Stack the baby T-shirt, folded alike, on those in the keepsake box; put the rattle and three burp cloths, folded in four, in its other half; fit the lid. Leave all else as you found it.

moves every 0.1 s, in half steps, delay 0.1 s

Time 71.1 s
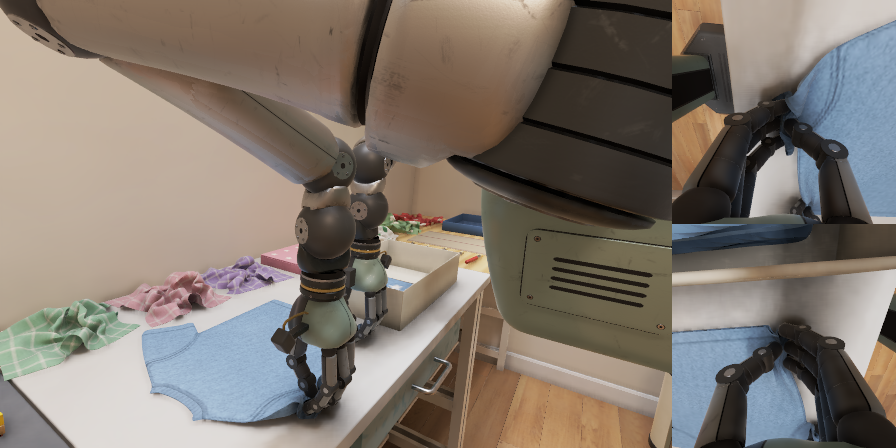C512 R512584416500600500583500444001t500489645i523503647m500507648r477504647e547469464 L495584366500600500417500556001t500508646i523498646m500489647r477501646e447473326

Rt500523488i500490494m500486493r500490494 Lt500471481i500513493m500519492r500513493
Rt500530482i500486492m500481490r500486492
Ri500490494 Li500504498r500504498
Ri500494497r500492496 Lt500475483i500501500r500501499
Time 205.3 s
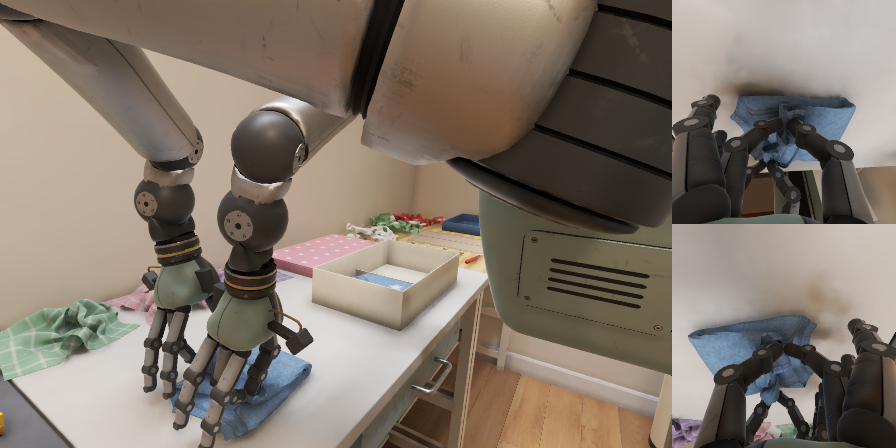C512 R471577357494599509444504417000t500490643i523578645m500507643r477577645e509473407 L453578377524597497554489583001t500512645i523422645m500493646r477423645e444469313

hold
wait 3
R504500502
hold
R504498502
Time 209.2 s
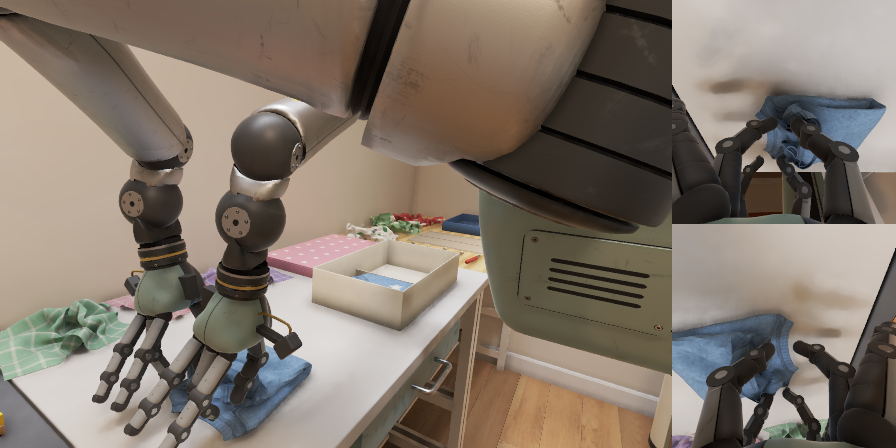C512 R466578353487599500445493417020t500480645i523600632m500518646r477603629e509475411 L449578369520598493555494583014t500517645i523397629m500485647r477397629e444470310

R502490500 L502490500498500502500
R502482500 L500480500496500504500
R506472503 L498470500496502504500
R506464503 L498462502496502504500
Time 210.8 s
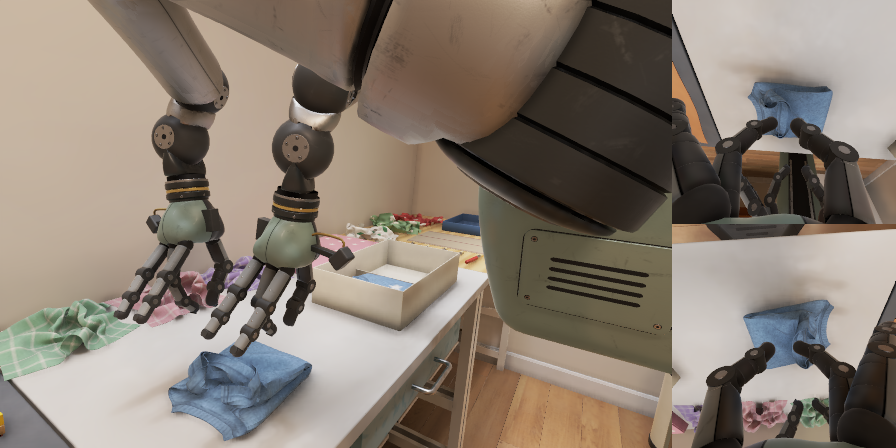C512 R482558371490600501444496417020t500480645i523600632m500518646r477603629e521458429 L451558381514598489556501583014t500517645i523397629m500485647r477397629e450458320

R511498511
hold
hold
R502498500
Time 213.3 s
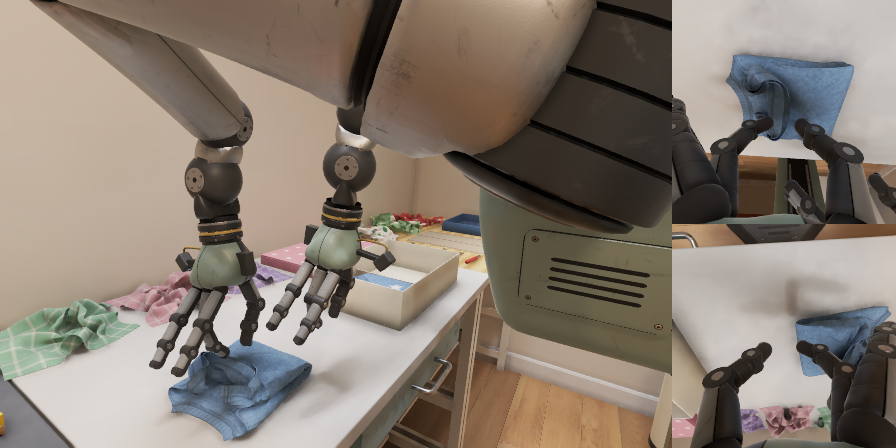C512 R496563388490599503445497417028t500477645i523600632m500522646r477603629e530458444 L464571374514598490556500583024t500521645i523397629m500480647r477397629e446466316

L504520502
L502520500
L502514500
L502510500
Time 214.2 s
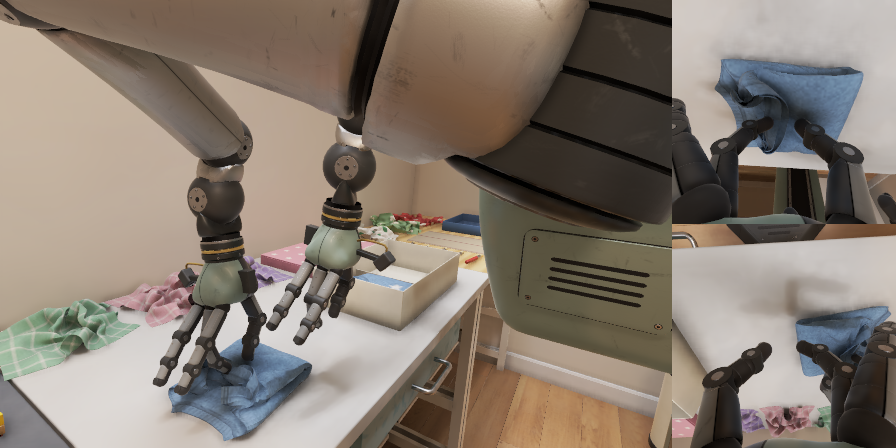C512 R496563388490599503445497417028t500477645i523600632m500522646r477603629e530458444 L464577375514598490556500583024t500521645i523397629m500480647r477397629e445470318

Lt500495500m500505500
L500498498
Lt500495500m500505500
Lt500495500m500505500
Lt500495500m500505500
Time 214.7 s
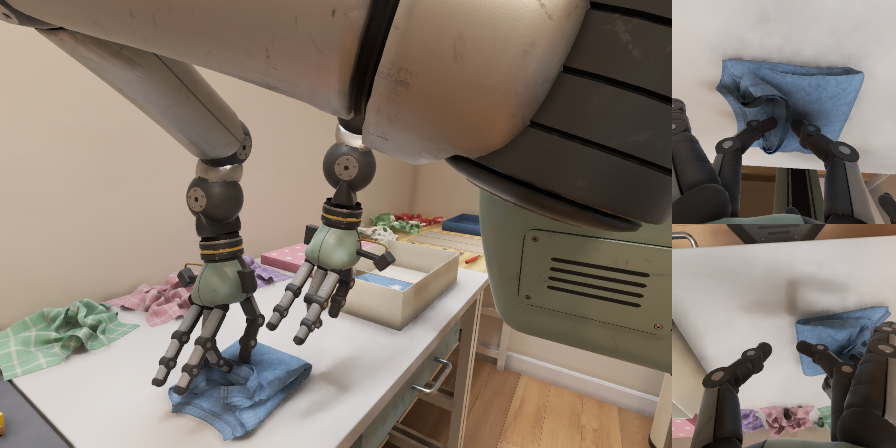C512 R496563388490599503445497417028t500477645i523600632m500522646r477603629e530458444 L464577375514598490556500583013t500516645i523397629m500486647r477397629e445470317

Lt500495500m500505500
Lt500495500m500505500
Lt500495500m500505500
Lt500495500m500505500
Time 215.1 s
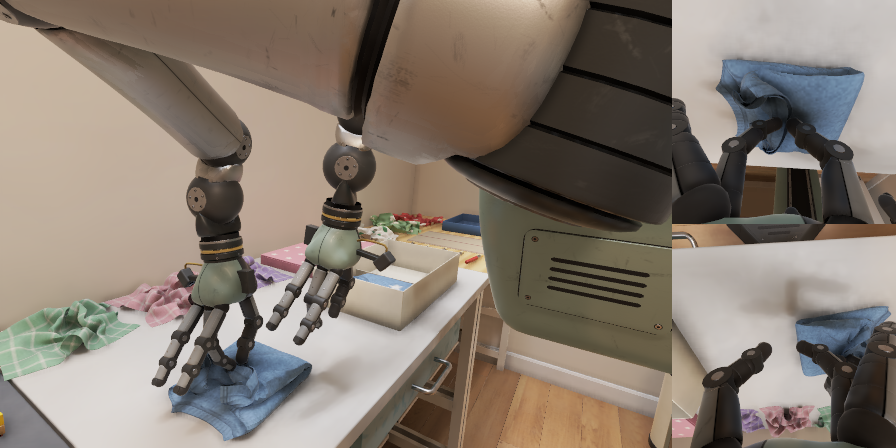C512 R496563388490599503445497417028t500477645i523600632m500522646r477603629e530458444 L464577375514598490556500583002t500511645i523397629m500491647r477397629e445470317

Lt500495500m500506500
Lt500495500m500506500
Lt500494500m500506499
Lt500497499m500505498
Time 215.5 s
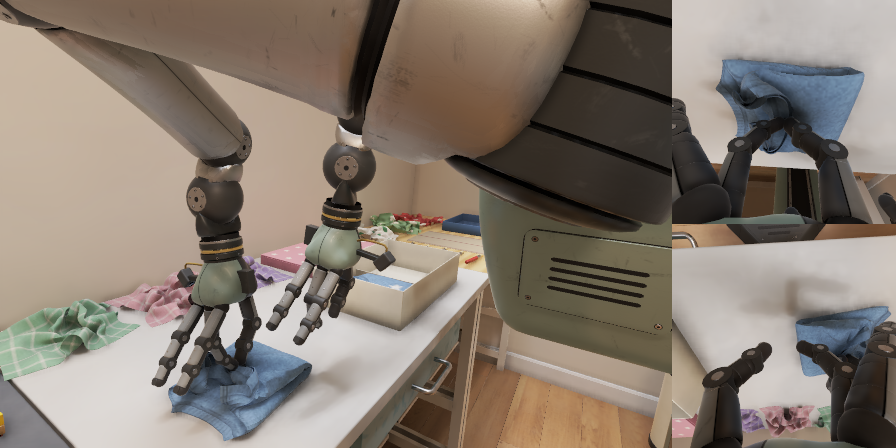C512 R496563388490599503445497417028t500477645i523600632m500522646r477603629e530458444 L464577375514598490556500583000t500508646i523397629m500494648r477397629e445470317

Lt500491496i500503502m500515493r500501501
Lt500486493i500506505m500523488r500505504
Lt500483491i500506505m500527484r500508506
L500498498i500506505
L500498496i500506505r500506505
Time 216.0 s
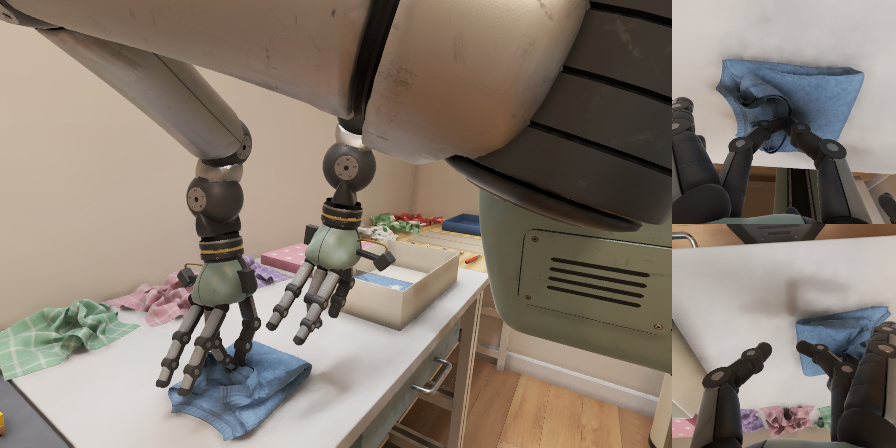C512 R496563388490599503445497417028t500477645i523600632m500522646r477603629e530458444 L464577375514598490556500583000t500506646i523403633m500495648r477404634e445470317

L499500494i500507505r500507504
L499500494i500507504r500507504
L499498494i500507504r500507504
L498498496i500507504r500507504
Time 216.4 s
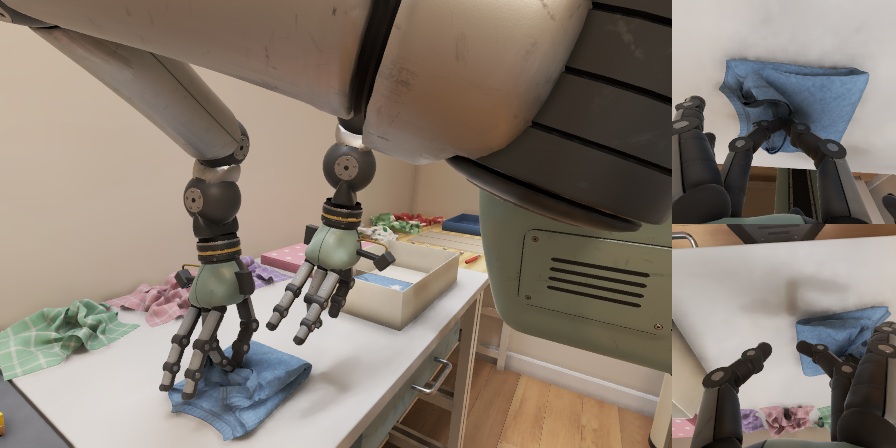C512 R496563388490599503445497417028t500477645i523600632m500522646r477603629e530458444 L464577374514598490556500583000t500506645i523411639m500495648r477412640e445470316

L500498496i500507504r500507504
Li500507504r500507504
Li500506503r500506503
L500498500
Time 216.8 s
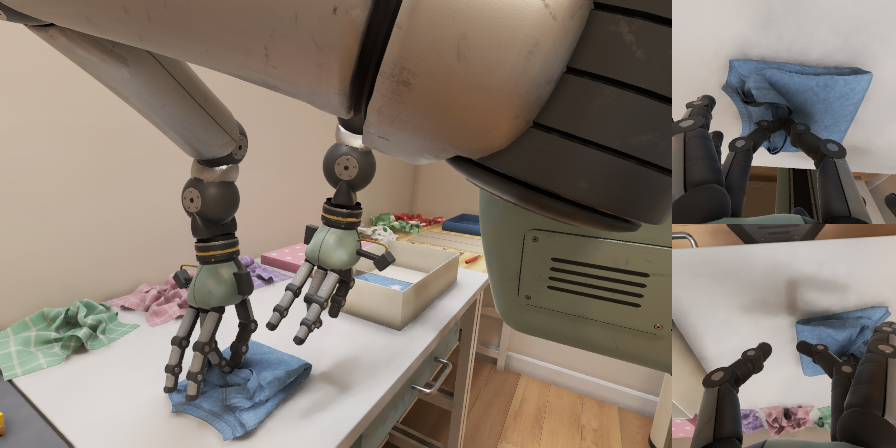C512 R496563388490599503445497417028t500477645i523600632m500522646r477603629e530458444 L463577373514598490556500583000t500506645i523419644m500495648r477420644e445470316

hold
hold
hold
L502496496
L501494494
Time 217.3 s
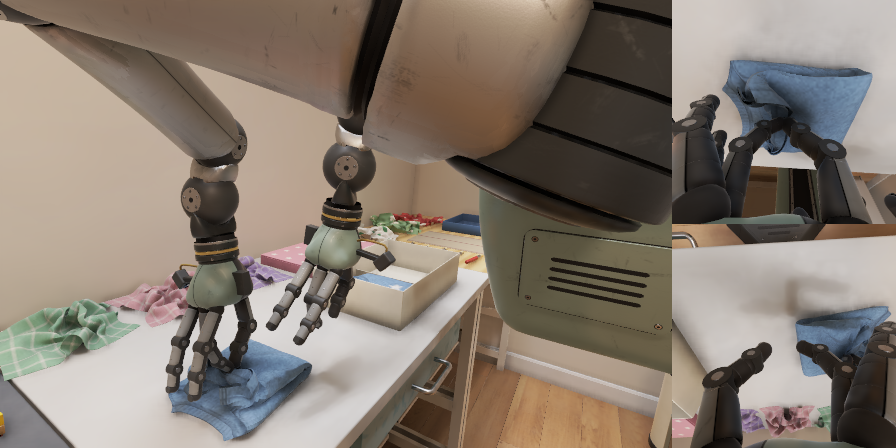C512 R496563388490599503445497417028t500477645i523600632m500522646r477603629e530458444 L463577373514598490556500583000t500506645i523422645m500495648r477422645e445469316

L497490492
L497488490
L495488487
L495488485502500500500
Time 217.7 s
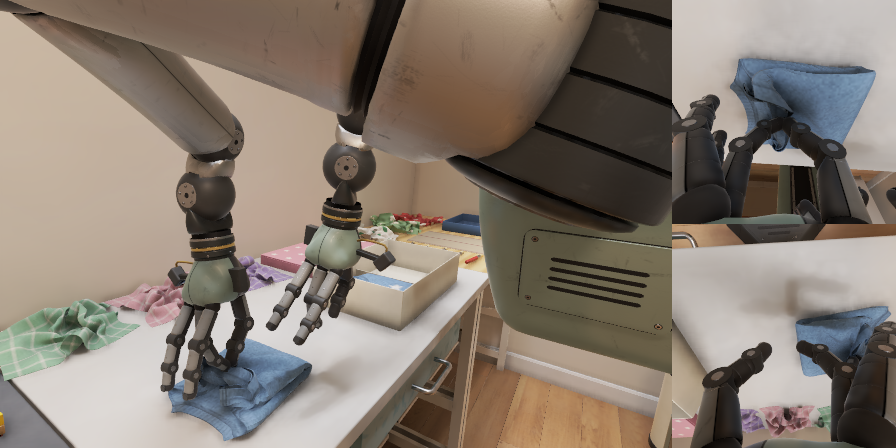C512 R496563388490599503445497417028t500477645i523600632m500522646r477603629e530458444 L462575371514599490556500583000t500506645i523422645m500495648r477422645e445468313

L494492483502500498500e498492478
L493496485504500496500
L493498485506498497500
L493500485509498495500
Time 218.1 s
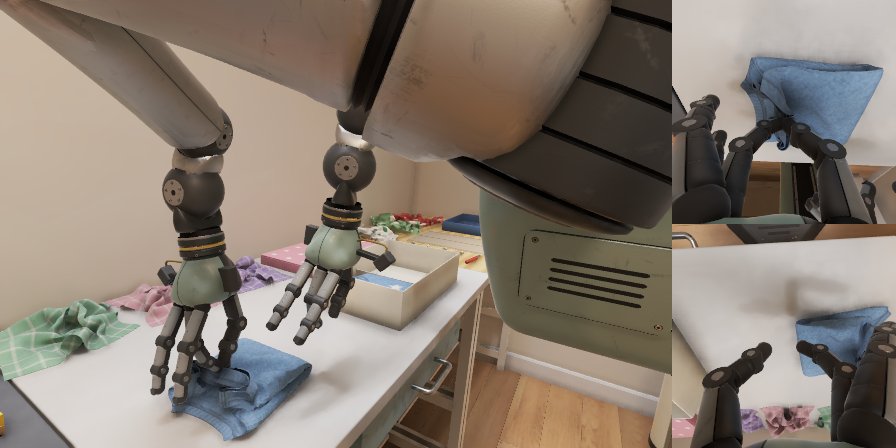C512 R496564388490599503445497417028t500477645i523600632m500522646r477603629e530458444 L460574368516598493556497583000t500506645i523422645m500495648r477422645e444467308

L493502485509500495500
L493504485507500495500
L495504487507500495500
L495506489506498497500
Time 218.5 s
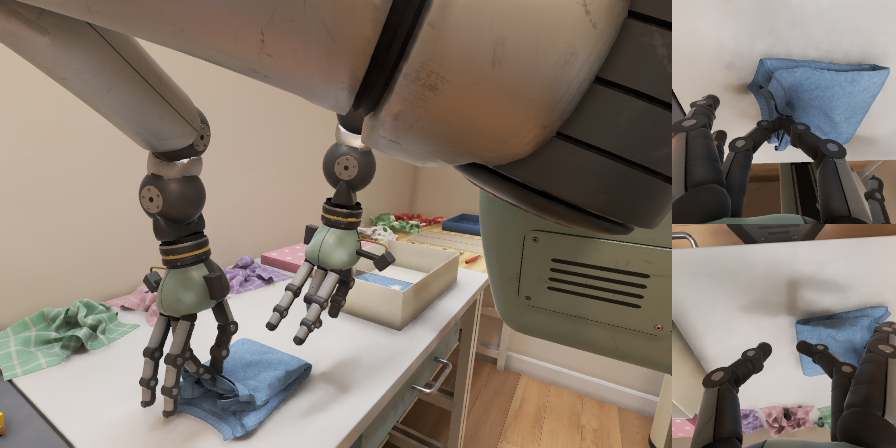C512 R496563388490599503445497417028t500477645i523600632m500522646r477603629e530458444 L458575365520598499555490583000t500506645i523422645m500495648r477422645e443469300

L497504492504498498500
L498502496502500498500
hold
hold
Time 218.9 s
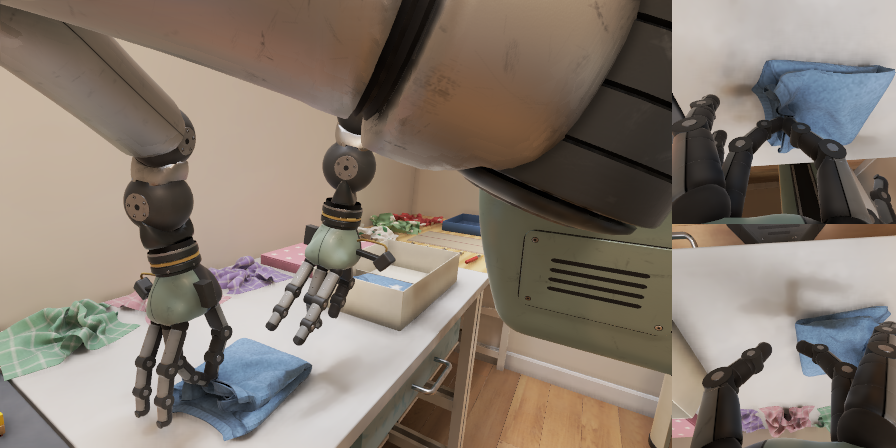C512 R496563388490599503445497417028t500477645i523600632m500522646r477603629e530458444 L457576363522598502554486583000t500506645i523422645m500495648r477422645e442471296

hold
L502500498
L500502496
L499504494
L497504492
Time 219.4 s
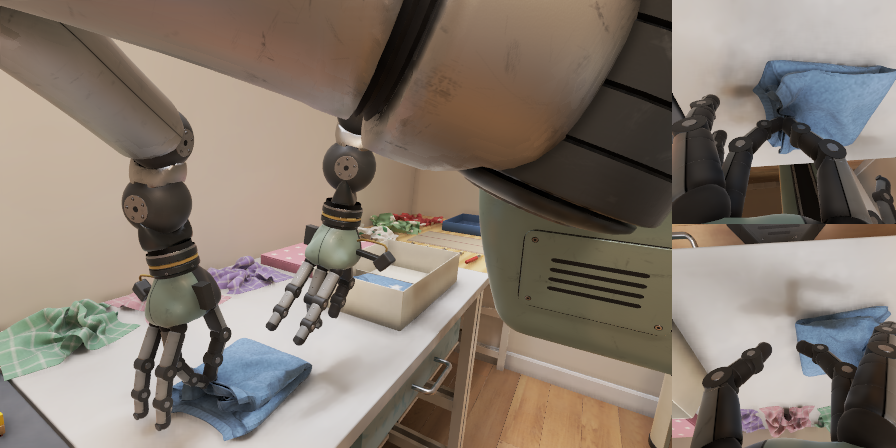C512 R496563388490599503445497417028t500477645i523600632m500522646r477603629e530458444 L457577363522598502554486583000t500506645i523422645m500495648r477422645e442471295

L497504492
L499504492
L499504494
L499502494
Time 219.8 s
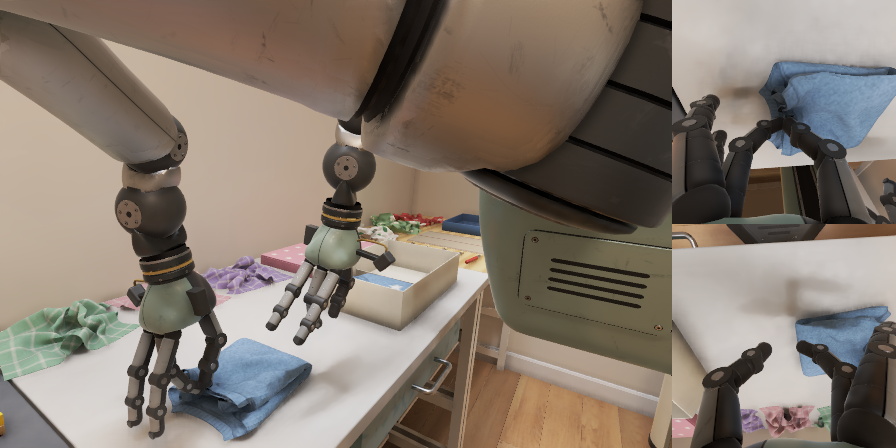C512 R496563388490599503445497417028t500477645i523600632m500522646r477603629e530458444 L456578361522598502554486583000t500506645i523422645m500495648r477422645e442472294

hold
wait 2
Lt500486493i500498499m500524487r500498499
Lt500496496i500489494m500511493r500488494
Lt500507499i500483490m500496498r500482489
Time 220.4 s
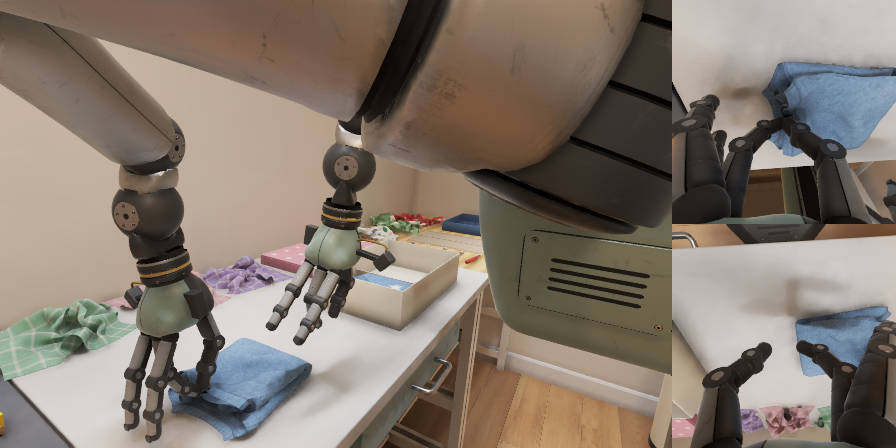C512 R496563388490599503445497417028t500477645i523600632m500522646r477603629e530458444 L456578360522598502554486583000t500506645i523421644m500495648r477421645e442472293

Lt500510500i500480486m500490499r500482488
Li500485489r500487491
Li500492494r500491493
Li500496497
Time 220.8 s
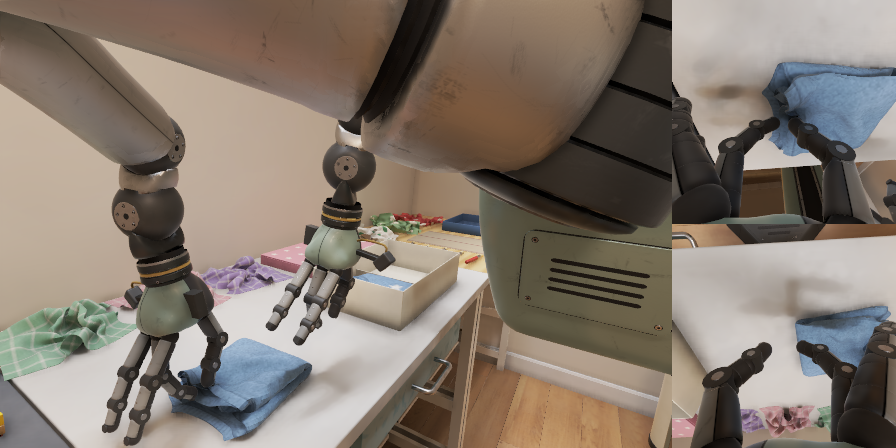C512 R496563388490599503445497417028t500477645i523600632m500522646r477603629e530458444 L456578360522598502554486583011t500515645i523400631m500487647r477400632e442472293

hold
L502500498r500497497
L500500498
L500498498
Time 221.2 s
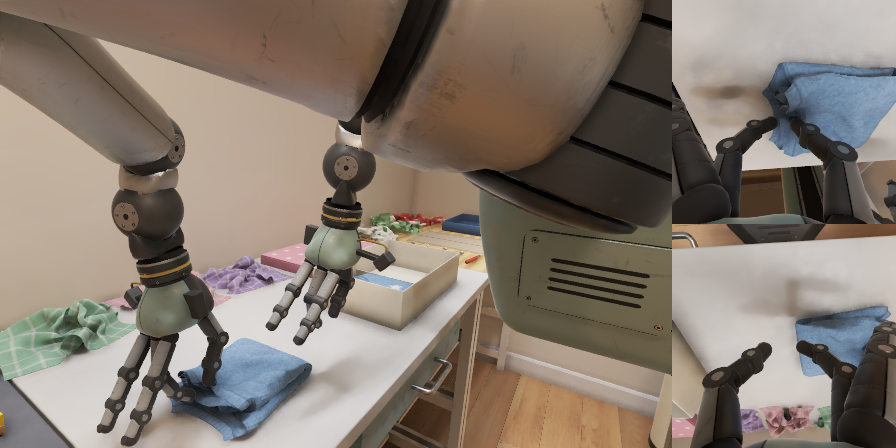C512 R496563388490599503445497417028t500477645i523600632m500522646r477603629e530458444 L456578360522598502554486583014t500516645i523397629m500485647r477400632e442472293

L500498498
L500498496
hold
hold
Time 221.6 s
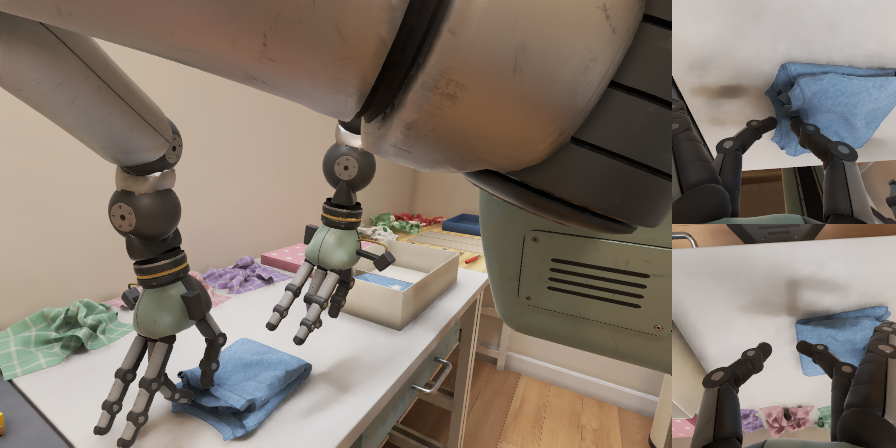C512 R496563388490599503445497417028t500477645i523600632m500522646r477603629e530458444 L455578360522598502554486583014t500517645i523397629m500485647r477400631e442472293

hold
L498492496t500503500m500498500
L495484491498500502500t500506500m500494500
L493474491494500503500t500509500m500491500
L492466497491502505500t500509500m500491500
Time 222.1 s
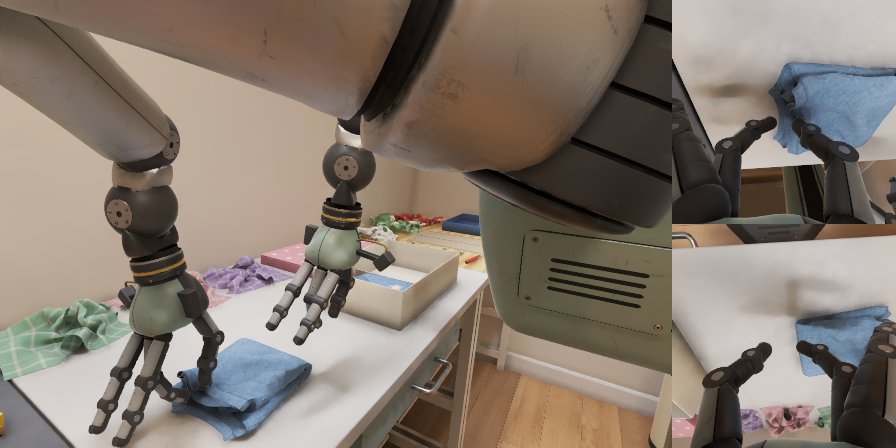C512 R496564388490599503445497417028t500477645i523600632m500522646r477603629e530458444 L454577359521598501554487583018t500519645i523397629m500483647r477400631e442471292

L493456511491502505500
L492450523492500503500
L495450536492500503500
L500456546494502503500e514468562
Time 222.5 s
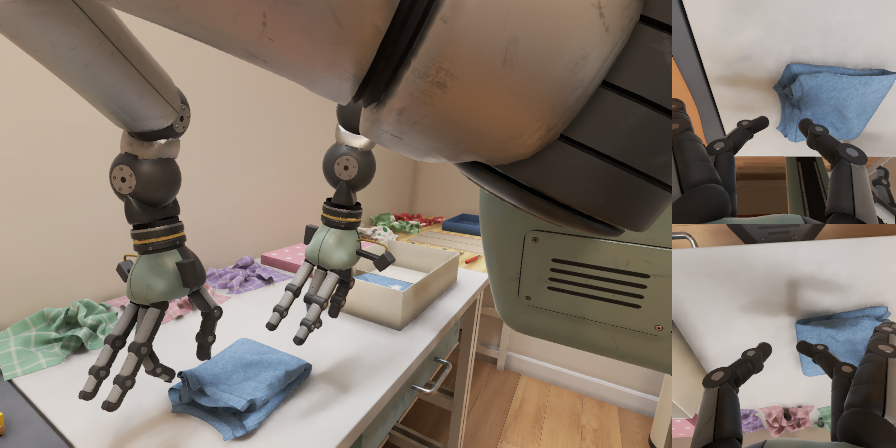C512 R496563388490599503445497417028t500477645i523600632m500522646r477603629e530458444 L452568360518598495555494583035t500527645i523397629m500474647r477400631e444465297

L505468549494502503500
L508482547494500501500
L510492547
L512498547498500500500
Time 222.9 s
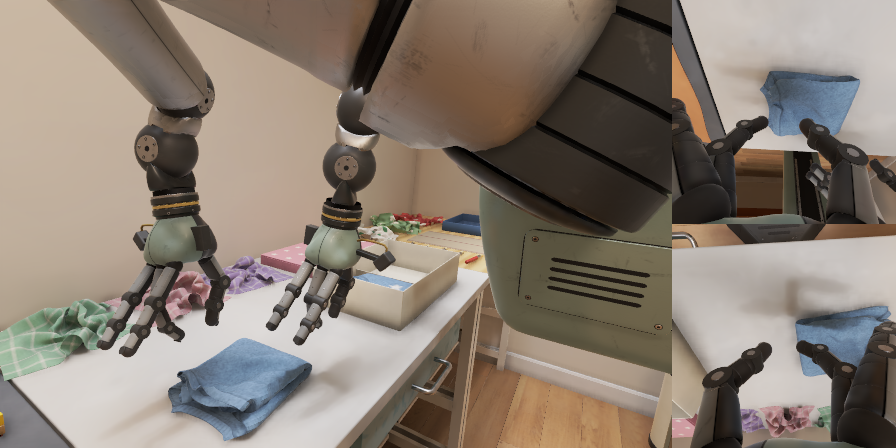C512 R496563388490599503445497417028t500477645i523600632m500522646r477603629e530458444 L452561371517598490556499583036t500528645i523397629m500474647r477400631e447460309

L515498552
L519498552
L519500548500500500500
L518498544
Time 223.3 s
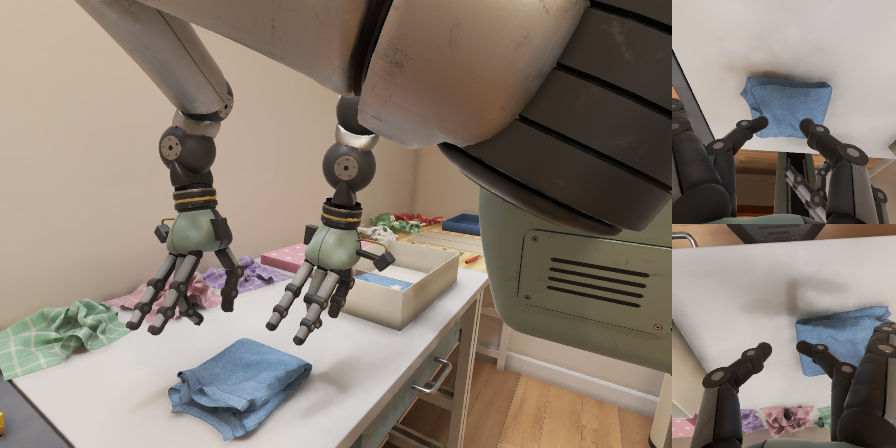C512 R496564388490599503445497417028t500477645i523600632m500522646r477603629e530458444 L454561382517598489556500583036t500528645i523397629m500474647r477400631e449461321

L515498532
L510498521
L507498511
hold
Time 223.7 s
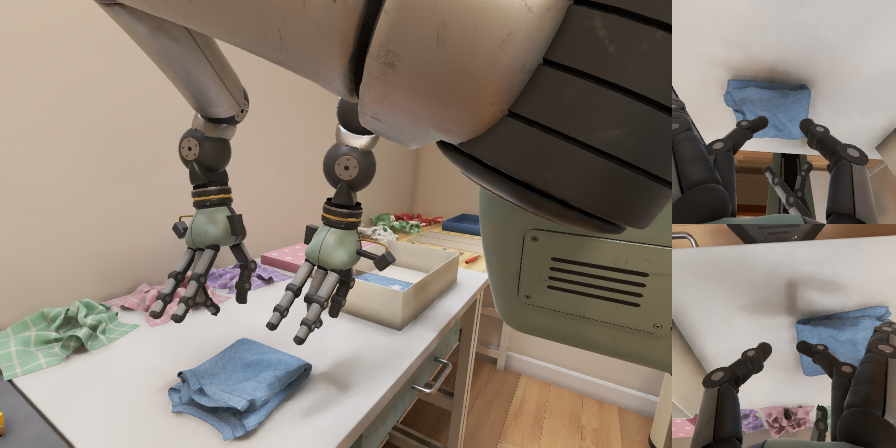C512 R496564388490599503445497417028t500477645i523600632m500522646r477603629e530458444 L457561389517598489556500583036t500528645i523397629m500474647r477400631e452462328

L502500498
hold
hold
hold
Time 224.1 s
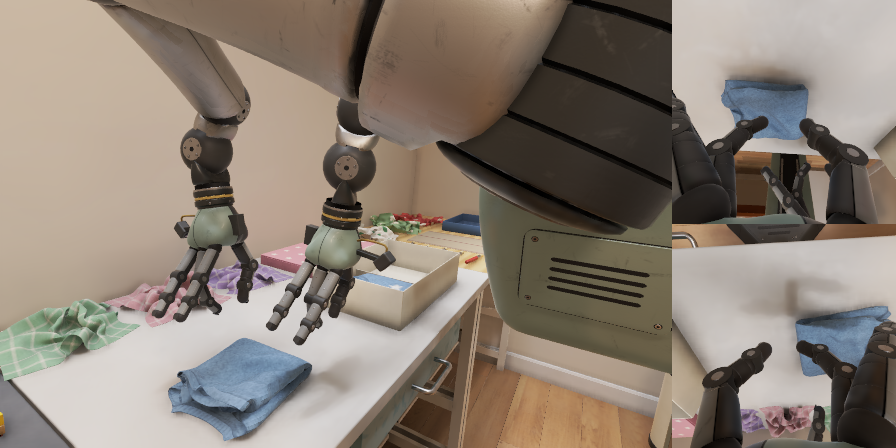C512 R496563388490599503445497417028t500477645i523600632m500522646r477603629e530458444 L458561390517598489556500583036t500528645i523397629m500474647r477400631e452462328

L500498498
hold
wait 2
R496500498498500502500t500498500m500501500 L508502503498498500500t500497499m500504499r500498498
R486502495496498502500 L513506507496496502500t500493498i500503502m500509497r500499499
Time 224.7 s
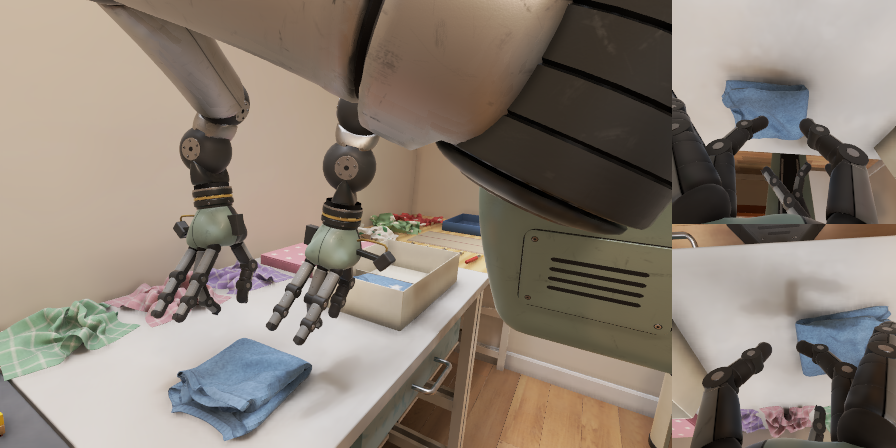C512 R496563388490599503445497417028t500477645i523600632m500522646r477603629e530458444 L457561390517598489556500583036t500528645i523397629m500474647r477400631e451462328

R479508492496494504500m500501500 L519512514494496503500t500497499i500501500m500503499r500498498
R475512488493492505500 L524518518491494505500t500500501i500499499m500499500r500496496
R475518486491490505500 L527524517491492507500t500502501r500496496
R475522490491488505500 L525530516489490509500m500498501
